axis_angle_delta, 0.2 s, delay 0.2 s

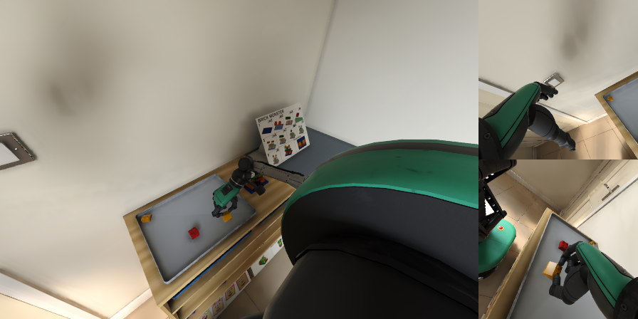R 383 -313 68, 0 1 -100, 24 97 1, 10, tips 17 29 107, 17 65 108, 6 44 68, -10 41 60, -22 41 55. L 495 72 521, 1 1 -100, -100 0 -1, 96, tips 15 12 123, 21 -106 124, 4 -106 125, -13 -107 122, -28 -104 102. Base. Head -45 37. Camera 72 -62 645, 55 -57 -61, -71 -70 2

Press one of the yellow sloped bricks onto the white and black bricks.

right position: 1.7 -7.5 5.1; rotation: 0.01 0.02 -1.00 22.3; gripper: 0.0; thumb: 0.1 0.8 -0.3; index: 0.1 -0.8 -0.3; middle: 0.0 0.1 -0.3; ring: 0.0 0.2 -0.3; little: 0.0 0.1 -0.3
left position: -0.1 0.0 0.0; rotation: 0.26 -0.96 0.11 0.1
base: 0.0 0.0 0.0
